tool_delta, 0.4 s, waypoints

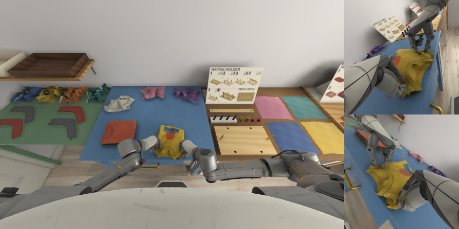R 61 728 235, -17 98 3, -45 -10 89, 0, tips 17 40 134, 17 65 135, 7 47 79, -11 43 69. L -92 725 253, 17 98 -2, -67 10 -74, 0, tips 17 -38 134, 18 -60 135, 7 -47 79, -11 -44 70. Base. Head 0 54. Camera 1529, 0 81 59, 100 0 0

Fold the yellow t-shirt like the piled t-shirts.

R502485501502501491501t500498500i500498500m500500500r500500500 L519517503501499492501t499502500i500500500m500500500r500500500 B500500500
